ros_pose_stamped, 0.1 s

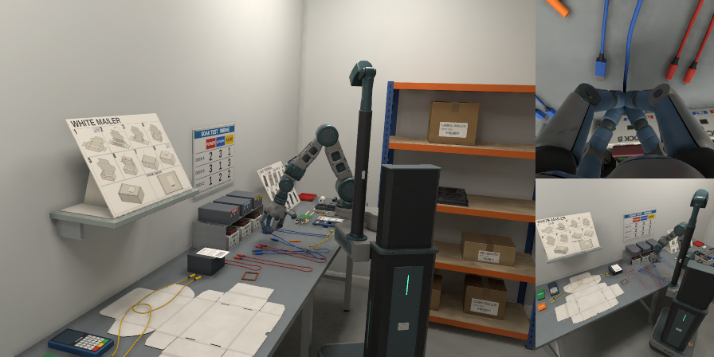R 277 483 60, 22 26 -94, -12 96 24, 4, tips 0 -9 156, 9 0 155, 0 14 158, -15 0 158. Base. Camera -1760 816 731, 97 -15 -20, -15 -99 3
pose: {position: {x: 0.2767, y: 0.4827, z: 0.0598}, orientation: {x: -0.045, y: 0.983, z: 0.129, w: 0.120}}
gripper: {position: 0.0045}
thumb: {thumb_x: 0.0000, thumb_y: -0.0091, thumb_z: 0.1555}
index: {index_x: 0.0087, index_y: 0.0000, index_z: 0.1555}
middle: {middle_x: 0.0000, middle_y: 0.0144, middle_z: 0.1578}
ring: {ring_x: -0.0155, ring_y: 0.0000, ring_z: 0.1582}
base: {forward: 0.0000, left: 0.0000, turn_left: 0.000}

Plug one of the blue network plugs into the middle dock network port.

pose: {position: {x: 0.2978, y: 0.5063, z: 0.0639}, orientation: {x: -0.109, y: 0.977, z: 0.143, w: 0.111}}
gripper: {position: 0.0000}
thumb: {thumb_x: 0.0000, thumb_y: 0.0023, thumb_z: 0.1485}
index: {index_x: -0.0108, index_y: 0.0000, index_z: 0.1429}
middle: {middle_x: 0.0000, middle_y: -0.0101, middle_z: 0.1423}
ring: {ring_x: 0.0100, ring_y: 0.0000, ring_z: 0.1427}
